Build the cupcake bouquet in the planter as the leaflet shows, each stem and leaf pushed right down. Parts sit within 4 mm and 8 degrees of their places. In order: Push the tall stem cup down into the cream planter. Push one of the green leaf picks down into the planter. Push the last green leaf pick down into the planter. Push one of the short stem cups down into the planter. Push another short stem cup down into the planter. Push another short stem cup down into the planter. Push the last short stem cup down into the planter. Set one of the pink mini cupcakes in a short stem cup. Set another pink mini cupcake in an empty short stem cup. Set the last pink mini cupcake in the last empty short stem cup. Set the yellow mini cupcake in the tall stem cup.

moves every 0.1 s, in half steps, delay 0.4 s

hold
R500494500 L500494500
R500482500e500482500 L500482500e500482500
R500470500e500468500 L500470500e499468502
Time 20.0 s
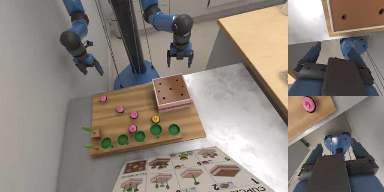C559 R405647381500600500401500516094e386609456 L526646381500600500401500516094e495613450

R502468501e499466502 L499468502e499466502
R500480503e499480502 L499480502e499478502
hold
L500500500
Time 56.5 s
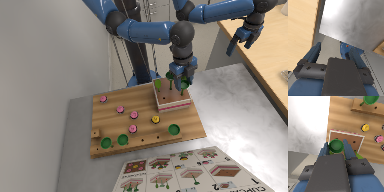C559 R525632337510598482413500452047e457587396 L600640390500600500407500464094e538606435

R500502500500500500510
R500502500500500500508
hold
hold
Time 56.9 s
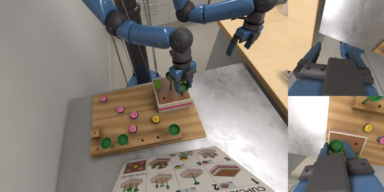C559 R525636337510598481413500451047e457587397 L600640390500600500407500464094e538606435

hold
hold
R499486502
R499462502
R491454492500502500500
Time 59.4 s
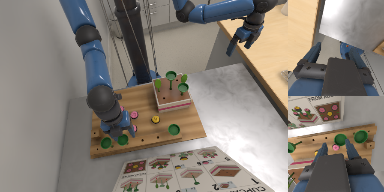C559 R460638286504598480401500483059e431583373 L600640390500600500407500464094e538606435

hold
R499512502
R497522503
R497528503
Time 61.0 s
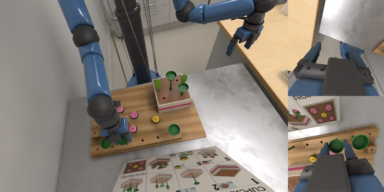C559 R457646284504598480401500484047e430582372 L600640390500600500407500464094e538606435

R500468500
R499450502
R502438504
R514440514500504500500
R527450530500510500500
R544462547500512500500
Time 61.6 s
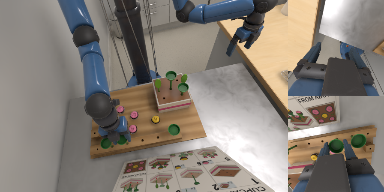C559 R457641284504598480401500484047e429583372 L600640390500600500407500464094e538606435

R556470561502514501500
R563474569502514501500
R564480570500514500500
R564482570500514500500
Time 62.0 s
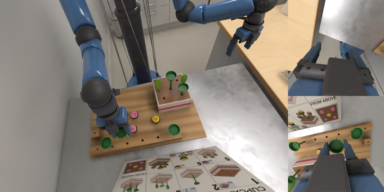C559 R461629289503598479401501489047e431584374 L600640390500600500407500464094e538606435

R564482570500514500500
R564484570500514500500
R563486571500514500500
R564488570500514500500
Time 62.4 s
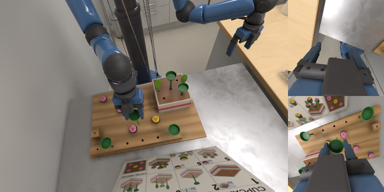C559 R475624304500598479400500500047e437589382 L600640390500600500407500464094e538606435

R561492567500514500500
R552500557501512498500
R538508542501510498500
R519508521
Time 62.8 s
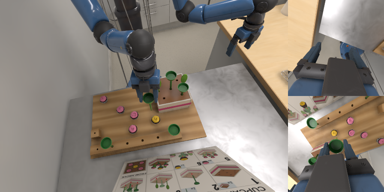C559 R489620320498598479401500511047e443591390 L600640390500600500407500464094e538606435

R505504507
hold
hold
hold
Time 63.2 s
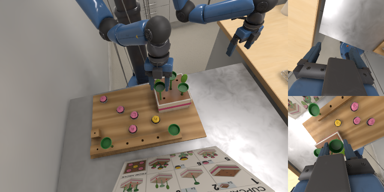C559 R499621331496598479402500519047e448592395 L600640390500600500407500464094e538606435

R500498500
hold
R500496500
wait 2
R500500500
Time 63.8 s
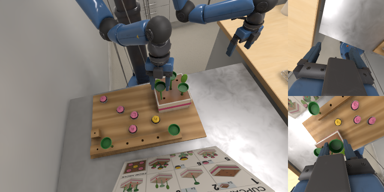C559 R500621331496598479402500519047e448592395 L600640390500600500407500464094e538606435

hold
R505504504
R512510513
R516512516
R512510513
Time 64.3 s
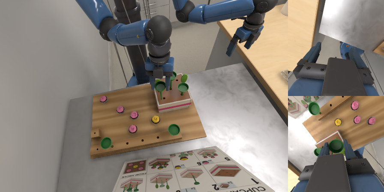C559 R500621331496598479402500519047e448592395 L600640390500600500407500464094e538606435

R508512509
R502518504
R500532500
R498548499
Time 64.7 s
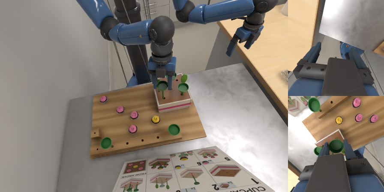C559 R502623333496598479402500519047e449592396 L600640390500600500407500464094e538606435

R500550500
R500540500500500500500
R499524502
hold
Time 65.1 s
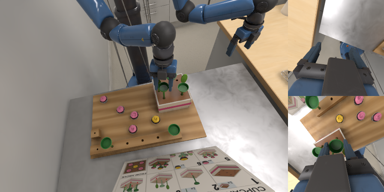C559 R503629334496598479402500519047e449593398 L600640390500600500407500464094e538606435

hold
R500502500500500500510
R500502500500500500508
hold
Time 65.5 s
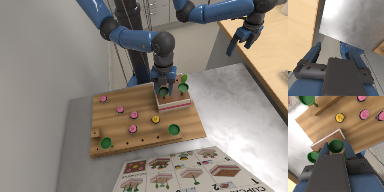C559 R503636334496598479402500519047e447594399 L600640390500600500407500464094e538606435

hold
R500486500
R500462500
R491454492
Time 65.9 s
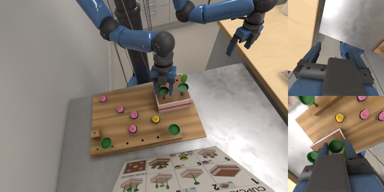C559 R503636334496598479402500519057e447594399 L600640390500600500407500464094e538606435

R474466478499500502500
R453482463496500502504
R433496446493500502500
R421506433493500502500
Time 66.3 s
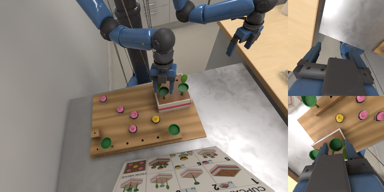C559 R503631334497598479402501519055e448594399 L600640390500600500407500464094e538606435

R418510430493500502500
R418514433492500501500
R419516434490500502500
R421514433492500504500
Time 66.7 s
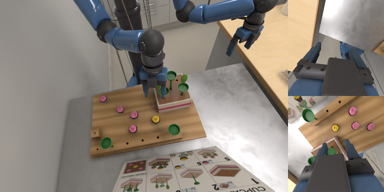C559 R491628324495597476402500519059e444594396 L600640390500600500407500464094e538606435

R421514433493500502500
R419512432492500501500
R419512432492500501500
R421510433490500502500
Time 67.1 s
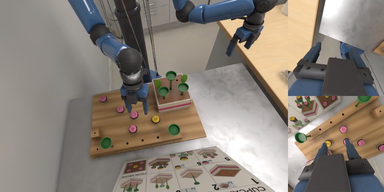C559 R473632309494595470402500519059e436596392 L600640390500600500407500464094e538606435

R419510434490500502500
R427512441493500502500
R440514450494500500500
R463510469
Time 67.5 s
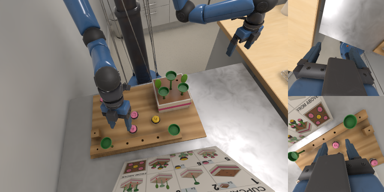C559 R455635294494593465402500519059e429595387 L600640390500600500407500464094e538606435

R485504487497502500500
hold
hold
hold
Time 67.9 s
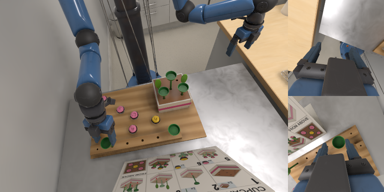C559 R440638281493592461402500519059e424592381 L600640390500600500407500464094e538606435

hold
hold
hold
R499500502
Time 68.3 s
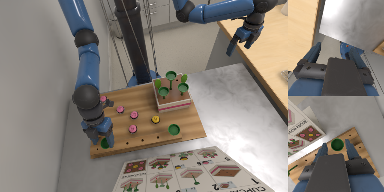C559 R440638281492591460402500519059e423592381 L600640390500600500407500464094e538606435

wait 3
R500510500
R499520502500498500500
R499526502
R497528500
R498522499
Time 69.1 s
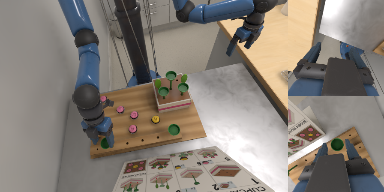C559 R439638281492591460402500519059e423592381 L600640390500600500407500464094e538606435

R500516500500500500485
hold
R500502503
hold
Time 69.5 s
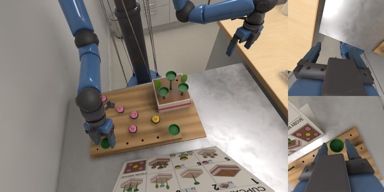C559 R439643281493591460402500519059e423593381 L600640390500600500407500464094e538606435

hold
hold
hold
hold
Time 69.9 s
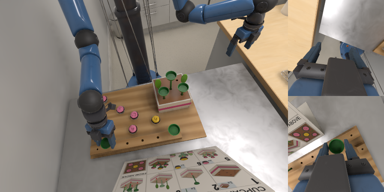C559 R439646281493591460402500519048e423593382 L600640390500600500407500464094e538606435

R500498500
R500484500
R500466500
R500448500
R497438503
R490438515
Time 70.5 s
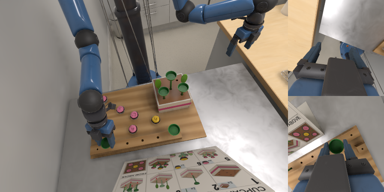C559 R439645281493591460402500519047e423593382 L600640390500600500407500464094e538606435

R486444532
R497454560
R514468585
R531480597
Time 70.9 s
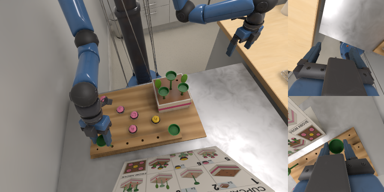C559 R439634282493591460402500518047e423592381 L600640390500600500407500464094e538606435

R544490597
R553496592
R559500589
R564500585
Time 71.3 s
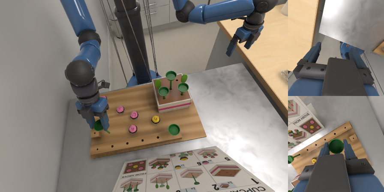C559 R440625296493591460402500518047e422598389 L600640390500600500407500464094e538606435

R568500581
R572500579
R576498577
R578496571
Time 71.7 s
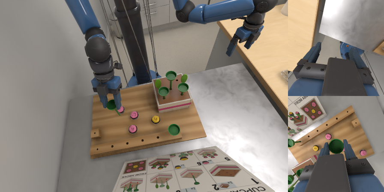C559 R451623316493591460402500519047e423604403 L600640390500600500407500464094e538606435

R582494567
R585492561
R586490557
R590488552
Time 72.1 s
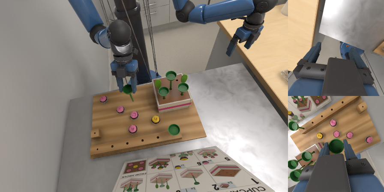C559 R467623333492591460402500519047e426606411 L600640390500600500407500464094e538606435

R593484547
R596482542
R597484534
R597488527
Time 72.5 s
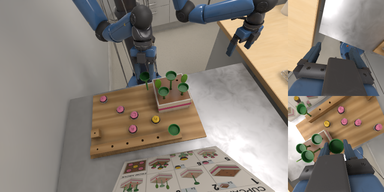C559 R486621346492591460402500519047e434605414 L600640390500600500407500464094e538606435

R594496519
R571516515
R545530512
R519522506
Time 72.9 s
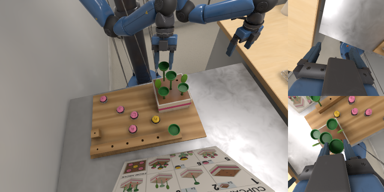C559 R507618355492591460402500519047e447600413 L600640390500600500407500464094e538606435

R504506501
hold
R497500500
hold
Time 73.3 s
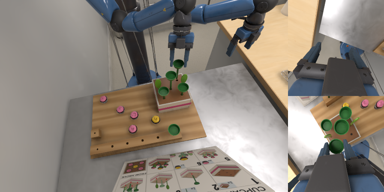C559 R521621358492591460402499519047e457594413 L600640390500600500407500464094e538606435

R498506499
R498512499
R497520500
R497526500
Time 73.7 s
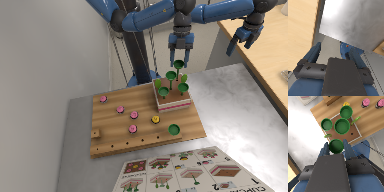C559 R521622358493591460402500519047e457594413 L600640390500600500407500464094e538606435

R500540500
R500552500
R499546502
R499532502
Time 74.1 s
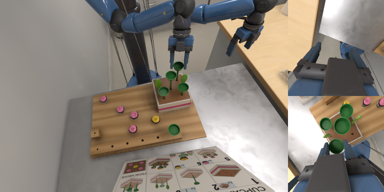C559 R521625358492591460402500518047e456595413 L600640390500600500407500464094e538606435

R500516500
hold
hold
hold
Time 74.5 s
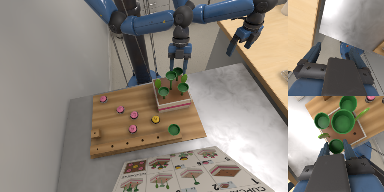C559 R521635358492591460402500519047e454596414 L600640390500600500407500464094e538606435

R500502500500502500508
hold
hold
hold
R500496500
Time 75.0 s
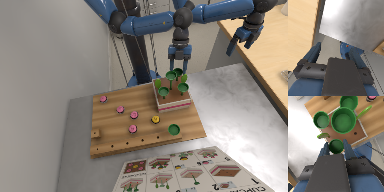C559 R521636358493591460402500519047e454596414 L600640390500600500407500464094e538606435

R499474502
R496450502500498500500
R483436499500492500500
R467432490499486502505
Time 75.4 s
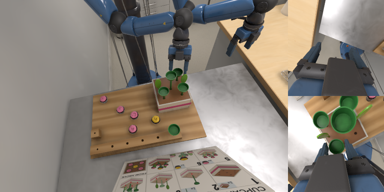C559 R521636358492591460402500519055e454596414 L600640390500600500407500464094e538606435

R459440465499484502500
R461456441497482500500
R476476417497480500500
R492494401497478500500
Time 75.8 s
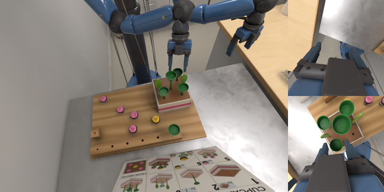C559 R519627358494591460401500517055e454596414 L600640390500600500407500464094e538606435

R503506398497478500500
R510516398498476499500
R510526401498476499500
R509532403496474499500
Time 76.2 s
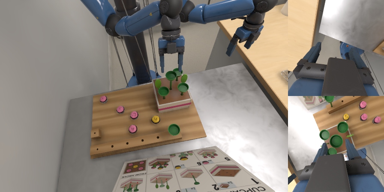C559 R512617346499591458400500503060e450597409 L600640390500600500407500464094e538606435

R508538407496472499500
R504542409496472499500
R498550412497472497500
R493554418497472497500
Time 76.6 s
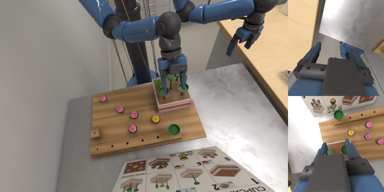C559 R513621324507590457401500485060e451592398 L600640390500600500407500464094e538606435

R489546433497476500500
R486536452497482500500
R492520475498490499500
hold
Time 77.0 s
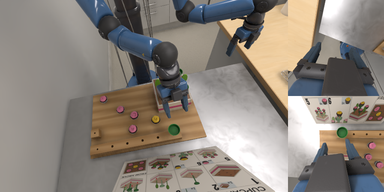C559 R514630303516589458407500464060e451585387 L600640390500600500407500464094e538606435

hold
hold
hold
hold
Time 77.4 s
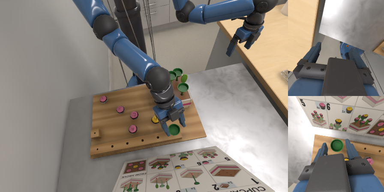C559 R511638292522589459412500452060e450579379 L600640390500600500407500464094e538606435

R499512502
R497522503500498500500
R497528503
R499526502
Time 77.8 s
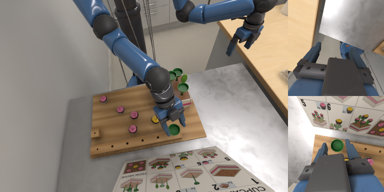C559 R511638292522588459412500452060e450579380 L600640390500600500407500464094e538606435

R500522500
R501516498500500500485
R501508498
hold
